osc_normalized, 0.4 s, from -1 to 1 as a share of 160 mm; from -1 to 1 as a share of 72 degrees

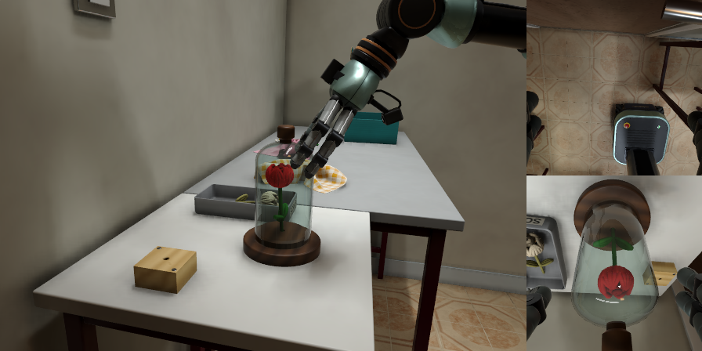R 461 -306 957, 54 10 -83, -18 98 0, 111, tips 0 -65 146, 12 63 147, -12 63 147. L 657 238 1043, 0 0 -100, 0 -100 0, 126, tips 0 75 145, 12 -74 147, -12 -74 147. Camera 394 243 1073, 22 -94 -27, -97 -23 2

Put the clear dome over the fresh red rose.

[-0.245, -0.051, 0.383, -0.002, -0.001, -0.002, -1.00, 0.000, -0.013, 0.001, 0.000, 0.009, 0.001, 0.000, 0.013, 0.003, -0.003, -0.002, 0.002, 0.000, 0.000, 0.000, -1.00, 0.000, 0.000, 0.000, 0.000, 0.000, 0.000, 0.000, 0.000, 0.000]
